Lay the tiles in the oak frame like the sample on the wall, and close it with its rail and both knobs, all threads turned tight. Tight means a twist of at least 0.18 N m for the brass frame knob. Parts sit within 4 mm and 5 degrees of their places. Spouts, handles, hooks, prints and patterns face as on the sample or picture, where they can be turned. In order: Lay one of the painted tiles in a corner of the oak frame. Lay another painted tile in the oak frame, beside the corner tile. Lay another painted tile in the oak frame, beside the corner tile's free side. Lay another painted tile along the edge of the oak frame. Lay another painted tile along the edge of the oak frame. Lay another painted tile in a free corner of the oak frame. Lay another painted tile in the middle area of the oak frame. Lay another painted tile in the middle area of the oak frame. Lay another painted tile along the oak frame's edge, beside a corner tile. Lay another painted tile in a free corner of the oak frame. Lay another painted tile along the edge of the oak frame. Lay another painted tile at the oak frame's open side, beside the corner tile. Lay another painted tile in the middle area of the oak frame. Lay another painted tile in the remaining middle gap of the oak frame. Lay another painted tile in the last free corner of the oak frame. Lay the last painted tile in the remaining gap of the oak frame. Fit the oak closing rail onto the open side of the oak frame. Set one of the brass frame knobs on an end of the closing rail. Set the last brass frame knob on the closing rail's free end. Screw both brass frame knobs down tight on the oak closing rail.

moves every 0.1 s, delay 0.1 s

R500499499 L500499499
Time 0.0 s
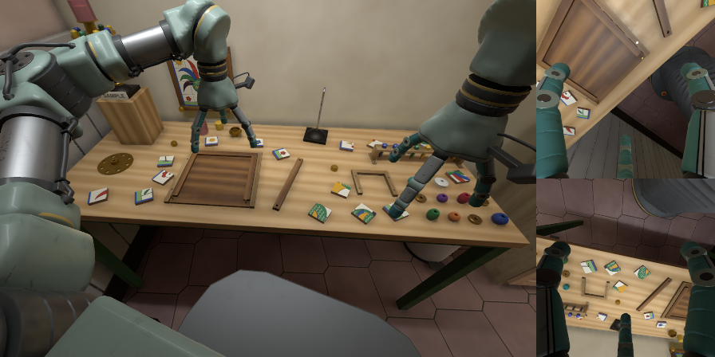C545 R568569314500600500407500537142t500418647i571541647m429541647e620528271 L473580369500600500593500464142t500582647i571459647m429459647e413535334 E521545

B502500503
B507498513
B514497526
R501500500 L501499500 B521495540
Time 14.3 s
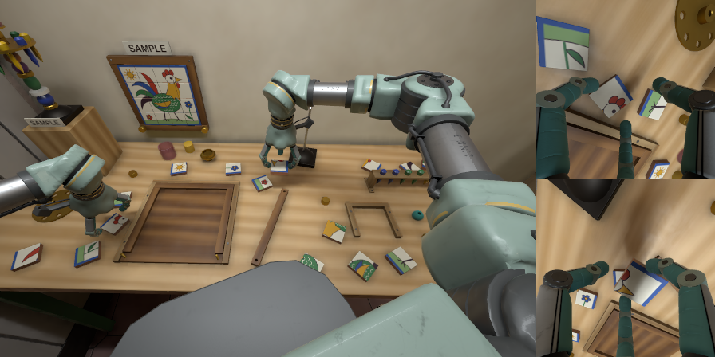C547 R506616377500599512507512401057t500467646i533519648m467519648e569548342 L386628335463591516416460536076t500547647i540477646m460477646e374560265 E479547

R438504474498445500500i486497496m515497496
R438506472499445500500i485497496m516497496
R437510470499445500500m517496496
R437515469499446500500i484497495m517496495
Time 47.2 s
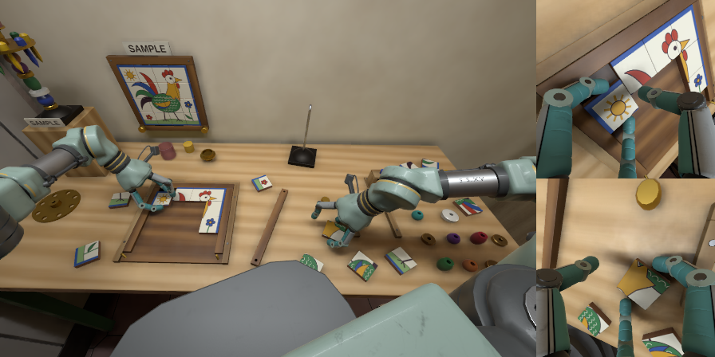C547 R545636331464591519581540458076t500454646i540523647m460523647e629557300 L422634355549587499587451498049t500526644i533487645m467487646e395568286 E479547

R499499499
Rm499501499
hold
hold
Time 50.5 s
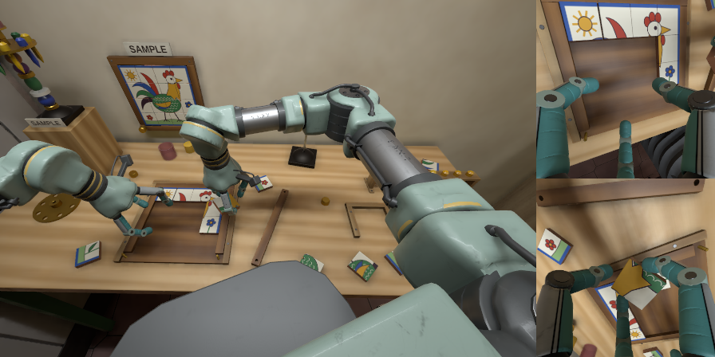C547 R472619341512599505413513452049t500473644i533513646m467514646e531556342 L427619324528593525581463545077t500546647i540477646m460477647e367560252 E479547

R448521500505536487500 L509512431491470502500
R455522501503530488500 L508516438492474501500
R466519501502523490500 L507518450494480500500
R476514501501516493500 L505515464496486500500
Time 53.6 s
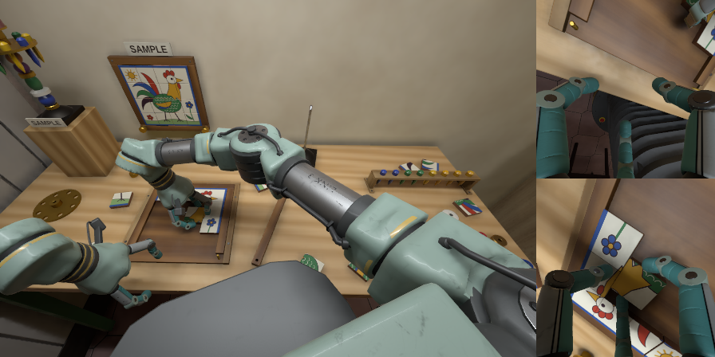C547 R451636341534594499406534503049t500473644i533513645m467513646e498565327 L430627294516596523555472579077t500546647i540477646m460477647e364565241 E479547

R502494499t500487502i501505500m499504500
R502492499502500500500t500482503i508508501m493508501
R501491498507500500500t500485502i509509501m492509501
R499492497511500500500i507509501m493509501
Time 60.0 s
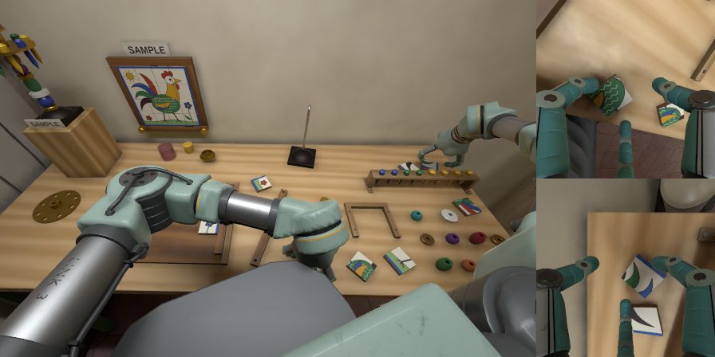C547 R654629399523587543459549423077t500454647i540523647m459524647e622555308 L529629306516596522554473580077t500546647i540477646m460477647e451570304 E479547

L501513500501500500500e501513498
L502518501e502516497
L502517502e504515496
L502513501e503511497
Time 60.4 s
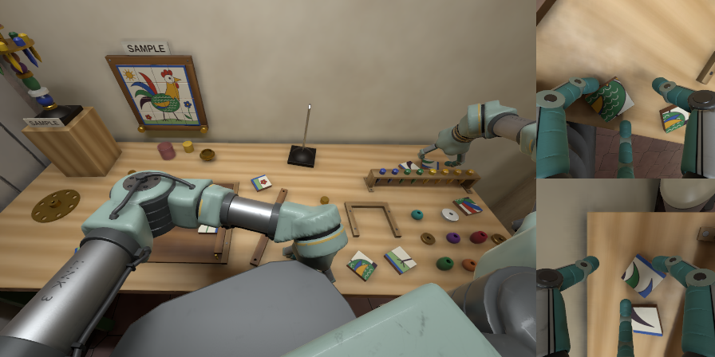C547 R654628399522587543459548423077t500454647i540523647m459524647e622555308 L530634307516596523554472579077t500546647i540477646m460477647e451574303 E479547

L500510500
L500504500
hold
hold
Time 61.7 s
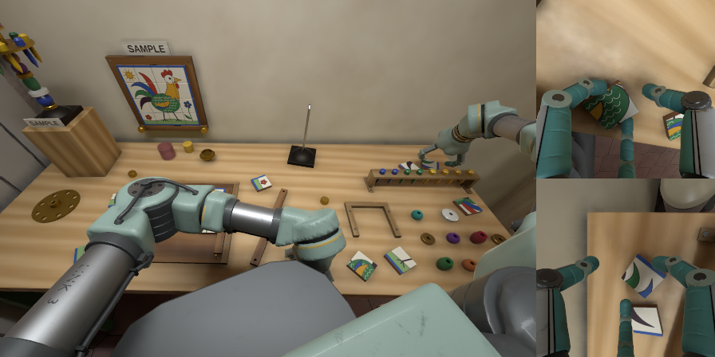C547 R654628399522587543459548423077t500454647i540523647m459524647e622555308 L530634307516596522555473579051t500529644i533486645m467485645e451574303 E479547

L466458507501512499500
L450458512501518499500
L440464514501521499500
L434473515501523499500
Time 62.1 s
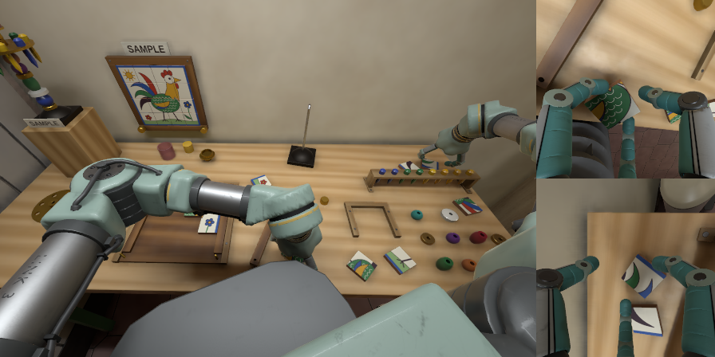C547 R654628399522587543459549423077t500454647i540523647m459524647e622555308 L516621311521596521568471568050t500527643i533487645m467486645e434564304 E479547

L432482516501524499500
L431489516501525499500
L429494516501525499500
L429498516501525498500e434497465
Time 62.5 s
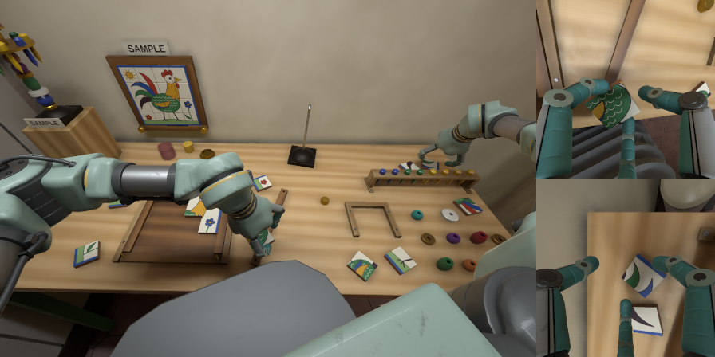C547 R654628399523587543459549423077t500454647i540523647m459524647e623555308 L493617316527595515584469545049t500527643i532487645m467486645e408559296 E479547

L428502516500525498500e441501463
L428507516500525498500e450501464
L429511516500524499500
L433519515501522499500
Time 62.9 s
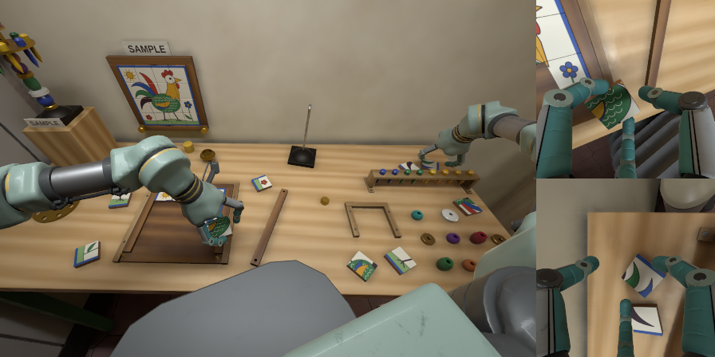C547 R654628399523587543459549423077t500454647i540523647m459524647e623555308 L469619322532594506592467520049t500527643i532487645m467486645e389560283 E479547

L439524514501520499500
L451525510501516499500
L463521507501512500500
L479512504
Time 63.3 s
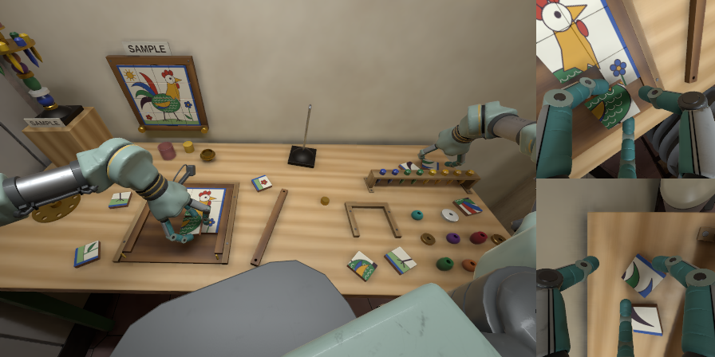C547 R654628399523587543459549423077t500454647i540523647m459524647e623555308 L451627326535594500594465500049t500527643i532487645m467486645e382562276 E479547

hold
L498500499500501500500
hold
hold
hold
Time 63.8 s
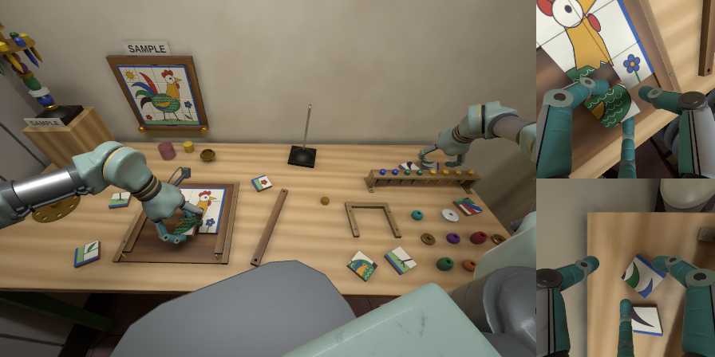C547 R654628399523587543459549423077t500454647i540523647m459524647e623555308 L449629327534594499594466498049t500527643i532487645m467486645e382562275 E479547

R499504499 L500502499500499501500t500503501i490501498m511501498
R500511501500501500500 L500506499500498502500t500501500i488502497m513502497
R502516503 L500510499i486503497m514503497
R502517505 L500511499t500499500
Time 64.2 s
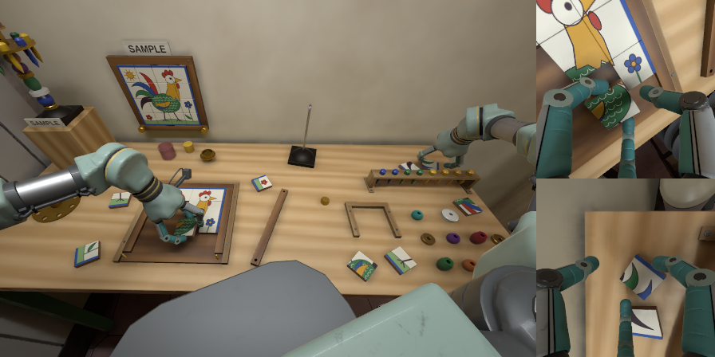C547 R655631400523588543458548423077t500454647i540523647m459524647e621557310 L449631327533594500594467499050t500528644i533487646m467486645e382563276 E479547

R502513503 L499510499
R500508502 L500508498
R500503500 L500506498
L501505498
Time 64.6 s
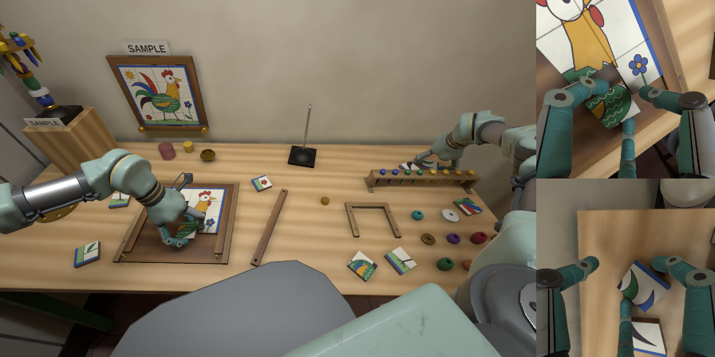C547 R656636401523588543458548423077t500454647i540523647m460523646e618560313 L449634327533595500595467499050t500528644i533487646m467486646e383565276 E479547

L501504499
Ri500501500 L502503500
R500499498
hold
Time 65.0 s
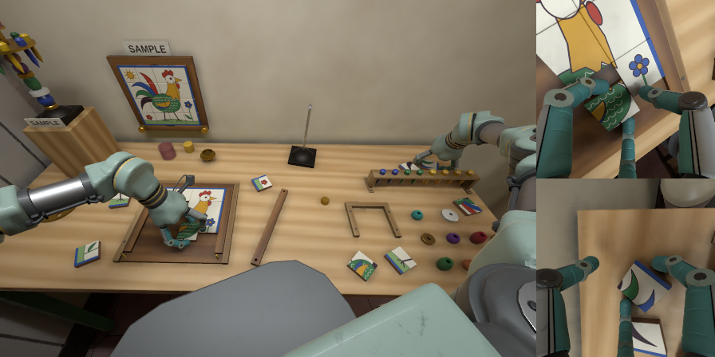C547 R656636401523588543458548423076t500454647i540523646m460523646e618560314 L449636327533595500595467499050t500528644i532487646m467486645e383566276 E479547

hold
R500500498t500504500i496499500m504498500 L499499499i487503497m513504497
R500502498t500512500i489494500m510494500 L499497499t500504501i492501498m508501498
Rt500512500m511494500 L499495498501500500500t500512502i502495500m499496500
R499502499t500501500i498500500m502500500 L499492498503500500500t500518503i508492501m493492501
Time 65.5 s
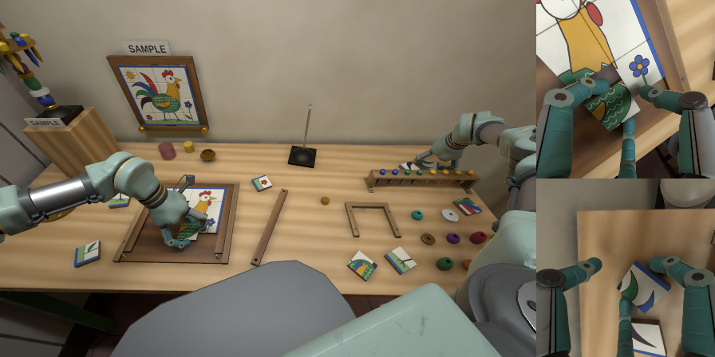C547 R656636401523588543458548423060t500463647i534518646m465518646e618560314 L449635327533595500595467499053t500532645i533487646m466486646e383566276 E479547

R499500499t500503499i495499499m506498499 L498492497507500500500t500515502i509491501m492491501
R499497499t500506497i490496497m511496497 L498492497511500500500i507491501m494491501
R499486498500498500500t500512497i484493496m516493496 L497494498512500500500i503495500m498496500
R496473498500495500500 L497495501511500500500i500498500
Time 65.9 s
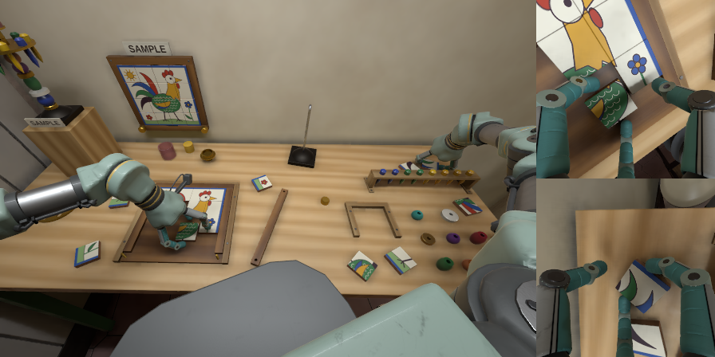C547 R656636401523588543459548423054t500469645i533516646m467516646e618560314 L449633327532594509595468496078t500546647i541476647m459476647e380565273 E479547

R481460494499488500500t500505499 L498496507
R462455491499482500500 L500497512
R443457487498476500500 L502498516
R432461485498472501500 L504498515501500500500
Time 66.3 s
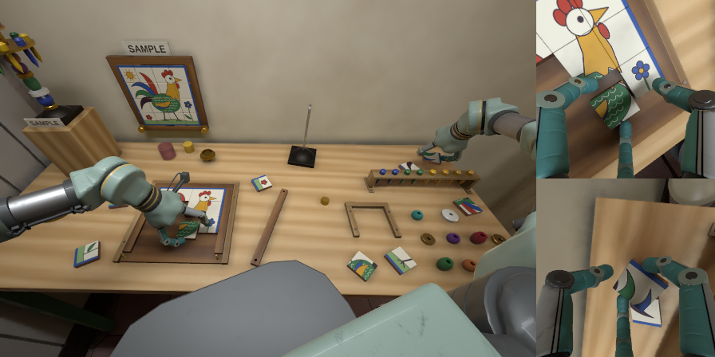C547 R646623399515588545473547416049t500474644i533514646m467514646e625553305 L448632331532593515595468494077t500546647i541476647m459476646e380565273 E479547

R424467484498469501500 L503499512
R421471482497467501500 L502499508
R418476482497465500500
R417480481497464500500 L499497500
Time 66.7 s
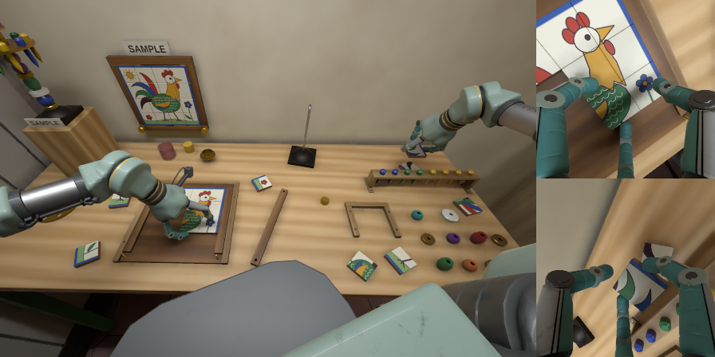C547 R619613394498589545506545411049t500474644i533514646m467514646e630551298 L449632334532593515595468494078t500546647i541476647m458477646e382565275 E479547

R416485481497462500500e495493508 L499493498e501500502
R415487480496461499500 L499487495m503500501e498495499
R415490479496460499500 L495482494500496500500e495492496
R415491479497460498500 L489477494499491500500m501500500e492488493
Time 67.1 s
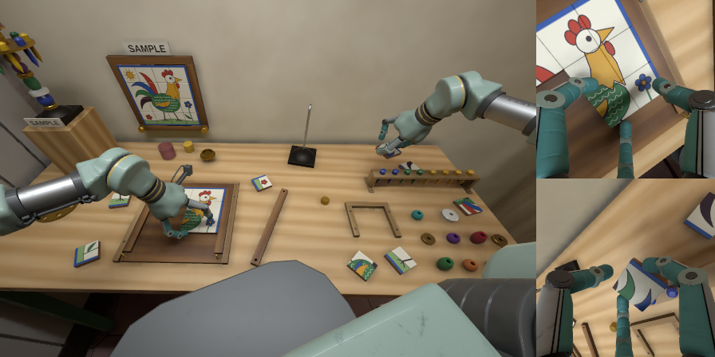C547 R590608388480591536545541421049t500474644i533514646m467514646e628549301 L449629333532593516595468495077t500546647i541476647m460476647e381564274 E479547

R416494478497460499500 L475475493498479500500e485487484
R416494478497460498500 L461475492497467500500e480485477
R416496477497459498500 L449480490496456500500e476488470
R416497477498459497500 L445485490496450499500
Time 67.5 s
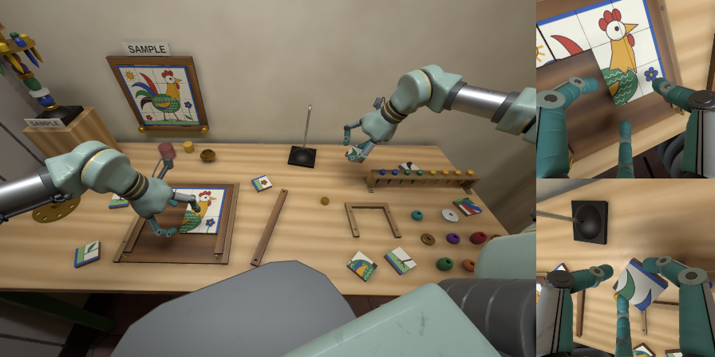C547 R561607381469593520578537449049t500474644i533514646m467514646e620544311 L438621332526594522591469527077t500546647i541476647m460476647e374559267 E479547

R417498476499458497500 L444491489496448499500
R418498476499458497500 L444494489496448498500
R419499476499458497500 L444497489496448498500
R419500476499459497500e438488542 L443499488497448497500
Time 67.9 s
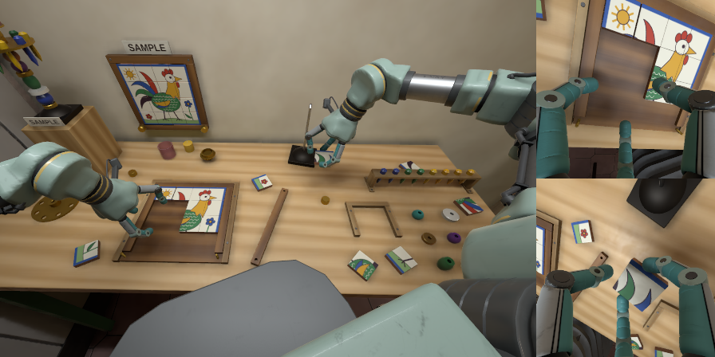C547 R533607372467594503594533493049t500474644i533514646m467514646e605540325 L419618329511595529558470576077t500546647i541476647m460476647e368558256 E479547

R419501476500460497500e433489539 L442502487497448497500
R420501476501460497500e427491536 L441504486498449496500
R421503476501460498500e424496531 L440509484498450496500
R422504476502460498500 L440513483499451496500
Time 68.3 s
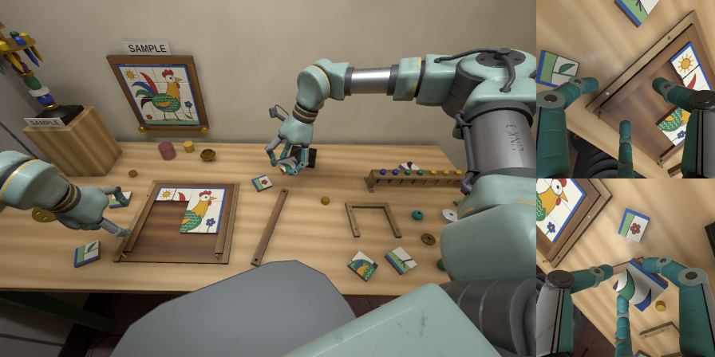C547 R506608364473596488588529538049t500474644i533514646m467514646e582537338 L398620324498596529503471596077t500546647i541476647m460476647e364559246 E479547

R423507476502461498500 L447515484499458497500
R424508477502462498500 L458515486500468498500
R424511478502464498500 L474510491500481499500
R425513478502465499500
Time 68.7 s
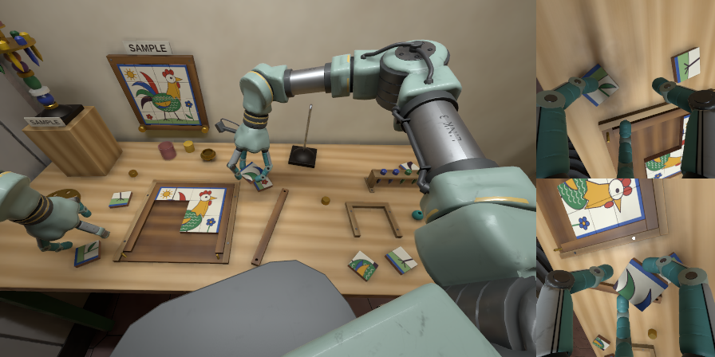C547 R480611357484597480563526573049t500474644i533514646m467514646e554538343 L382626320489596525462473588077t500546647i541476647m460476647e362562239 E479547

R427518479503466499500
R429522479503467499500
R431525480503469500500
R433526481503471500500
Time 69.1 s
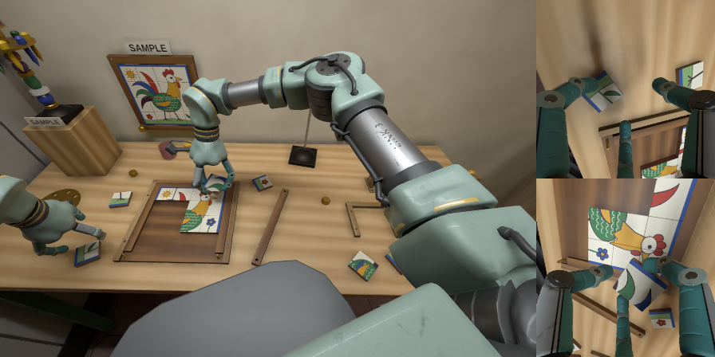C547 R455619350494597478530523593049t500474644i533514646m467514646e524543340 L381626319489596525460473588077t500546647i541476647m460476647e362562239 E479547

R443523484502476501500
R457519488502482500500
R476511493502489501500
R490505496
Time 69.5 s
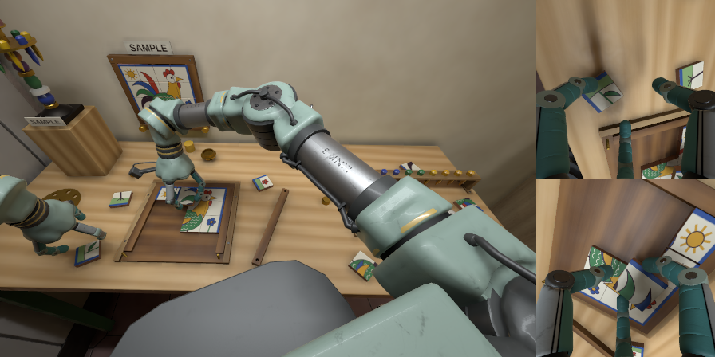C547 R439626345499598478507522597049t500474644i533513646m467514646e503551330 L382626319489596525460473588077t500546647i541476647m460476647e363562239 E479547

hold
hold
hold
hold
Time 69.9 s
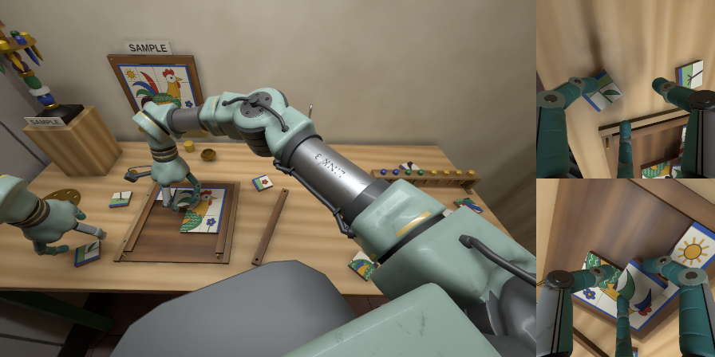C547 R437627345499598479505521598049t500474644i533513646m467514646e502551330 L382626320489596525461473588077t500546647i541476647m460476647e363562239 E479547

hold
hold
L502498500
hold
hold
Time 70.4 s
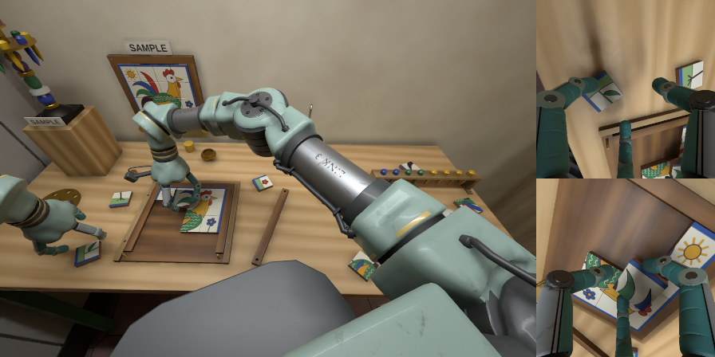C547 R438627345499598479505521598049t500474644i533513646m467514646e502551330 L382626320489596525461473588077t500546647i541476647m460476647e363562239 E479547

hold
hold
B502506504
B506515511
B509522516
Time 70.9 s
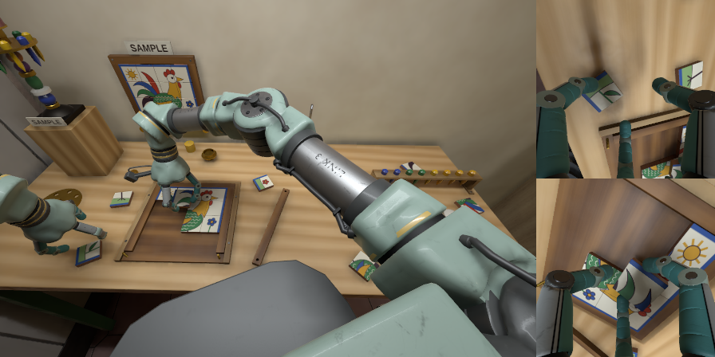C547 R437626345498598479505521598049t500474644i533513646m467514646e500551330 L381625320488596525461472588077t500546647i541476647m460476647e361562239 E479547

R497500498500500499500 B508519514
hold
hold
hold
